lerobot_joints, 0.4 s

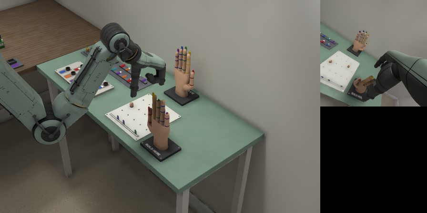R joints 2 20 124 8 -107 -8, 603 32 253, 0 0 -100, 98 20 0, 63, tips 20 0 151, 19 113 150, 8 52 90, -13 48 79. Torso joints 650. Base. Camera 159 -1067 1066, 32 73 -60, 91 -41 0
{"j1.pos": 1.8, "j2.pos": 19.9, "j3.pos": 123.8, "j4.pos": 8.5, "j5.pos": -107.4, "j6.pos": -8.2, "grip.pos": 55, "thumb_x.pos": 19.6, "thumb_y.pos": 0.3, "thumb_z.pos": 150.9, "index_x.pos": 19.5, "index_y.pos": 113.0, "index_z.pos": 150.1, "middle_x.pos": 8.0, "middle_y.pos": 52.2, "middle_z.pos": 89.8, "ring_x.pos": -13.4, "ring_y.pos": 48.3, "ring_z.pos": 79.4, "t1.pos": 650.4, "forward.pos": 0.0, "left.pos": 0.0, "turn_left.pos": 0.0}

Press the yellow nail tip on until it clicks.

{"j1.pos": 1.6, "j2.pos": 16.8, "j3.pos": 121.8, "j4.pos": 8.2, "j5.pos": -102.2, "j6.pos": -9.0, "grip.pos": 41, "thumb_x.pos": 19.7, "thumb_y.pos": 9.7, "thumb_z.pos": 148.8, "index_x.pos": 19.5, "index_y.pos": 95.9, "index_z.pos": 150.0, "middle_x.pos": 8.0, "middle_y.pos": 52.2, "middle_z.pos": 89.9, "ring_x.pos": -13.4, "ring_y.pos": 48.3, "ring_z.pos": 79.5, "t1.pos": 650.4, "forward.pos": 0.2, "left.pos": 0.0, "turn_left.pos": 0.0}
